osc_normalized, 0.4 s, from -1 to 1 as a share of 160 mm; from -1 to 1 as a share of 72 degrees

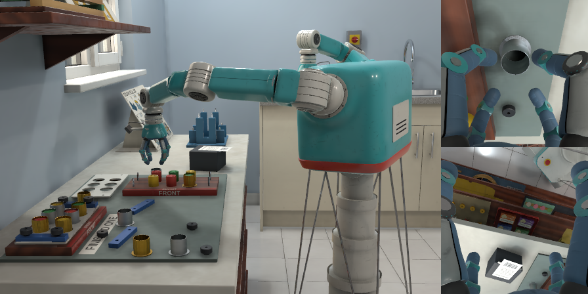R 281 -265 257, 0 0 -100, 0 100 0, 126, tips 0 -73 123, 72 0 123, 0 72 123, -72 0 123. L 626 226 79, 0 0 -100, 96 -27 0, 51, tips 0 32 123, 32 0 123, 0 -32 123, -32 0 123. Base. Camera -459 1517 457, 53 -83 -20, -85 -53 -2

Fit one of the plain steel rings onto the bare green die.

[0.000, 0.000, 0.000, 0.000, 0.000, 0.000, -1.00, 0.000, 0.000, 0.000, 0.000, 0.000, 0.000, 0.000, 0.000, 0.000, 0.000, 0.000, 0.000, 0.003, -0.006, -0.203, 0.000, 0.000, 0.000, 0.20, 0.000, 0.000, 0.000, 0.000, 0.000, 0.000, 0.000, 0.000, 0.000, 0.000, 0.000, 0.000, 0.000, 0.000, 0.000]
